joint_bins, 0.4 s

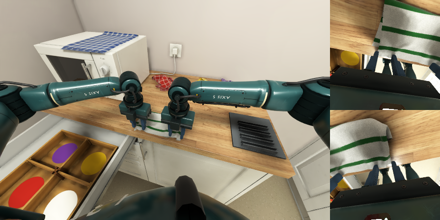R joints 91 13 -97 95 -90 83 -89, 418 9 182, -1 0 -100, -16 -99 1, 36. L joints 82 44 -87 106 -97 89 -127, 443 173 179, 0 1 -100, -16 -99 -1, 36. Torso joints 412. Base. Head 8 42. Camera 112 12 587, 73 10 -67, 14 -99 0

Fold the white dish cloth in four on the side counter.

126 127 127 126 126 126 127 85 126 128 127 126 126 126 127 84 128 128 128 128 128 128
